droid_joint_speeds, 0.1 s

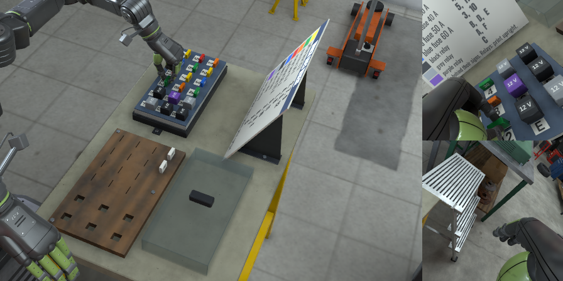R joints 114 36 -73 63 -103 93 -155, 597 -272 283, 0 0 -100, 100 0 0, 96, tips 15 -12 123, 21 106 124, 4 106 125, -13 107 122, -28 104 102. L joints 82 94 -70 110 80 -67 24, 422 470 57, 0 0 -100, -99 -10 0, 0, tips 15 -37 124, 17 -56 125, 7 -45 63, -10 -43 56, -22 -42 51. Torso joints 246. Camera 1019 -614 1138, -26 63 -73, 89 45 7

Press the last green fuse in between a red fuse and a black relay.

[0.00, 0.00, 0.00, 0.00, 0.00, 0.00, 0.00, 0.00, 0.000, 0.000, 0.000, 0.000, 0.000, 0.000, 0.000, 0.000, 0.000, 0.000, 0.000, 0.000, 0.000, 0.000, 0.000, -0.03, 0.02, -0.03, -0.02, 0.00, 0.06, -0.02, 1.00, 0.000, 0.000, 0.000, 0.000, 0.000, 0.000, 0.000, 0.000, 0.000, 0.000, 0.000, 0.000, 0.000, 0.000, 0.000, 0.000]
